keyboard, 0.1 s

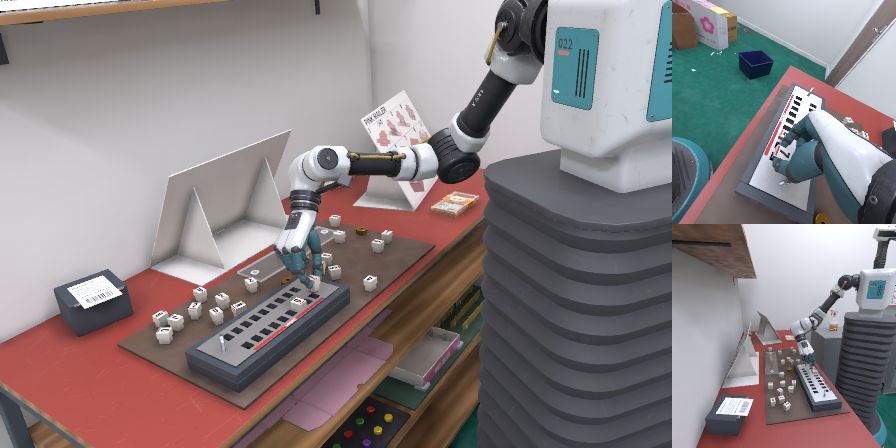R -88 549 993, 22 96 -15, -57 0 -82, 6, tips 15 32 124, 15 61 125, 7 45 63, -10 42 56, -22 42 51. Base. Camera 637, -3 40 92, 100 7 0

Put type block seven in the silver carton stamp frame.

> f1 x6
